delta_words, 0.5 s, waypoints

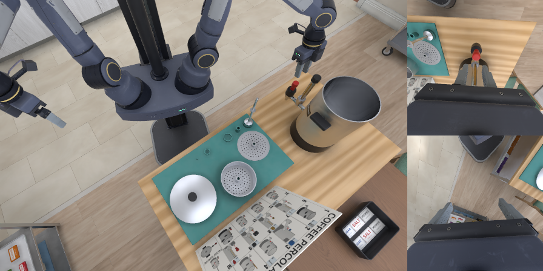R -514 531 305, 0 100 0, 91 0 -41, 110. L 372 636 554, 9 98 -15, 84 0 54, 32. Base. Camera 872, -3 91 40, 100 3 0

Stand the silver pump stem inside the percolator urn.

R left 1 L left 86 up 48 near 52 tipnear 9 cw 28 tipright 2 close 3
